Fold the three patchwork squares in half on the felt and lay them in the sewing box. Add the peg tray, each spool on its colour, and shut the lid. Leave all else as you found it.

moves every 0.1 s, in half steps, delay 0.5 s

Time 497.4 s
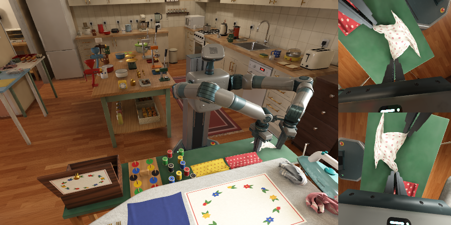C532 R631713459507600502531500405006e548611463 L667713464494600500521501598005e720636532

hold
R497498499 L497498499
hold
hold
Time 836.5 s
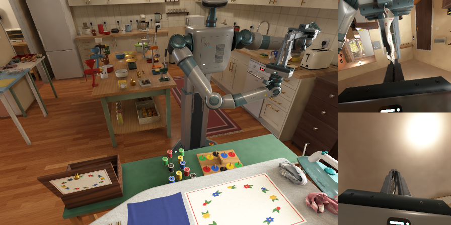C532 R648556491500400500558500419018e565644496 L645552489419500442558500419002e732588598

R497498502500500500497
hold
hold
hold
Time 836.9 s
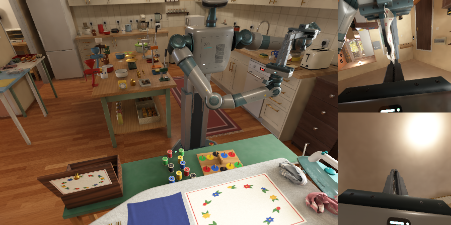C532 R648556491500400500558500419010e565644497 L645552490419500442558500419002e732588598

R496498500500500500495
hold
hold
hold
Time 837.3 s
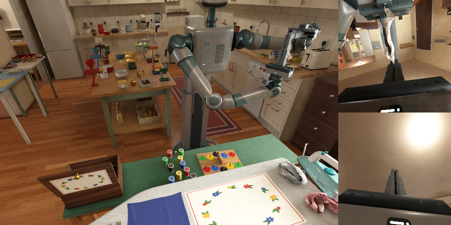C532 R648556491500400500558500419004e565644497 L645552489419500442558500419002e732588598

hold
hold
hold
hold
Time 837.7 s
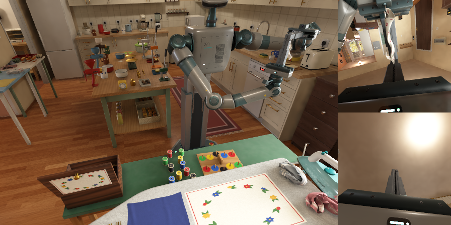C532 R647556491500400500558500419002e565644496 L645552489419500442558500419002e732588598

L497498502500500500512
hold
L497498502
hold
L497498502500500500529
hold
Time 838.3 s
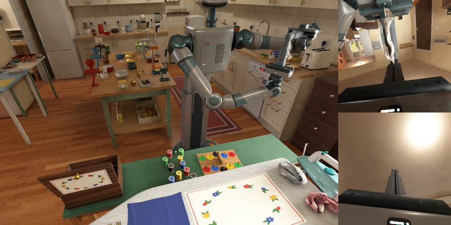C532 R647556491500400500558500419002e565644496 L645552489419500442558500419002e732588598

hold
hold
L497498502499500498527
hold
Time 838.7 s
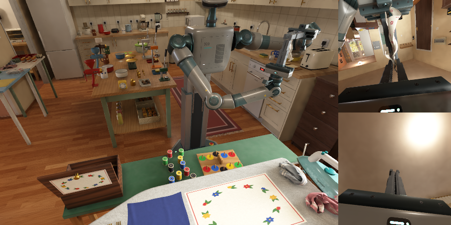C532 R647556491500400500558500419002e564644496 L645552489419500442558500419014e732588598

hold
L494498502500500500500
R498498504498500501500 L494498502500500500523
R498498504495500503500
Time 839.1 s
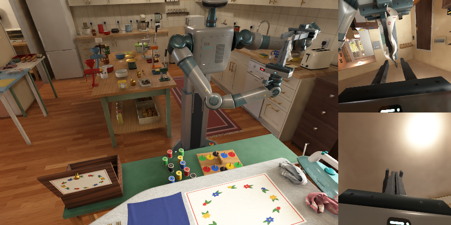C532 R647556491500400500558500419002e564644496 L645552489419500442558500419043e732588598

R500496504492500510500 L497496502500500500521
R500496504489500516500
R502496506485500521500 L497498502500500500509
R503496508481500526500
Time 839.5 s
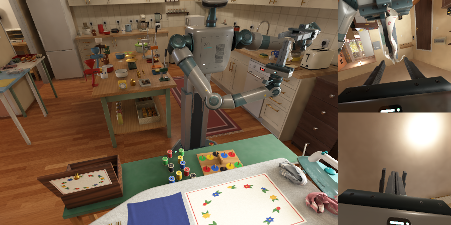C532 R647556491500400500558500419002e564644496 L645552489419500442558500419070e732588598

R505496508478500528500
R505496508479500530500
R505496508477500531500e440466436
R505496508476500534500e435458432 L497500502
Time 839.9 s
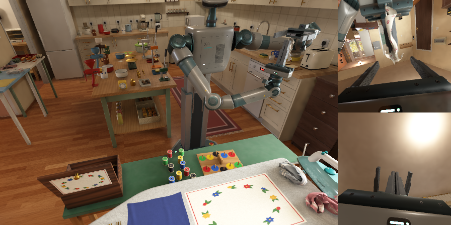C532 R648556491504400503558500419002e562644494 L645552490419500442558500419115e732588598

R505496508475500535500e433448429 L497502502
R505498508473500536500e432440427 L496504500
R505498508471500537500e432432427 L497504502
R507498507473500539500e433422429 L497506502
